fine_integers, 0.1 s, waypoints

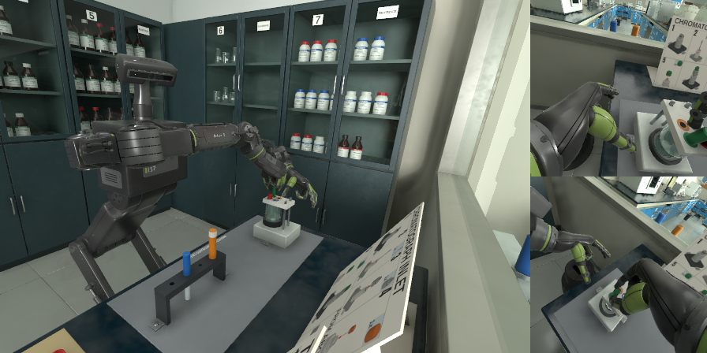R 515 107 1025, -8 27 -96, 95 32 1, 7, tips 15 30 124, 16 61 126, 7 44 66, -10 42 59, -22 40 53. L 572 205 955, 16 -70 -70, -97 -23 0, 96, tips 15 12 123, 24 -106 124, 6 -106 125, -10 -40 66, -21 -39 60. Base. Camera 833 -660 1310, -40 87 -29, 90 44 7
51483,10668,102521,-16945,-23512,-2561,691,1537,3046,12416,1590,6066,12557,666,4407,6612,-984,4155,5927,-2167,4032,5338,57243,20454,95494,19760,-15627,8282,9600,1469,1227,12297,2378,-10628,12400,616,-10646,12548,-990,-3982,6610,-2140,-3933,5955,0,0,0

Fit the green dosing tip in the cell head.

51464,10681,102590,-16828,-23592,-2611,1369,1543,2739,12418,1487,6680,12570,666,4408,6812,-984,3955,6240,-2167,4032,5586,57255,20363,95529,19743,-15676,8123,9600,1574,1207,12285,2422,-10676,12440,602,-10668,12560,-993,-3998,6571,-2096,-3914,6023,22,-10,-5
